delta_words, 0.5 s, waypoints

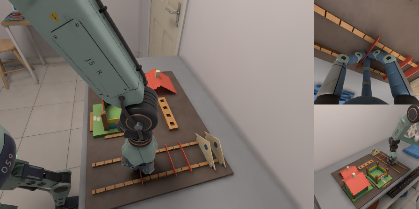R -15 485 222, 0 100 -1, 96 0 27, 7, tips 0 -12 146, 10 6 146, -10 6 147. Base. Camera 1320, 6 70 71, 100 -8 0

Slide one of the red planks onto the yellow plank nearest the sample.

R right 0 close 7t500506498i490494497m508495496
